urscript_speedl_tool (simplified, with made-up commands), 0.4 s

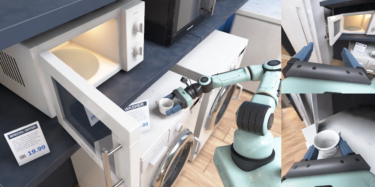R 126 798 821, -86 34 -38, -40 0 92, 63. L 271 397 180, -95 13 29, 32 27 91, 94. Camera 1692, 1 65 76, 100 -1 0

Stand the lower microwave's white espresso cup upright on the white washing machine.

right: speedl(in_tool([-0.032, 0.001, 0.012, 0.00, 0.00, 0.00]), a=5)
right: rq_move(110)
left: speedl(in_tool([0.000, 0.000, 0.000, 0.00, 0.00, 0.00]), a=5)
left: rq_move(0)
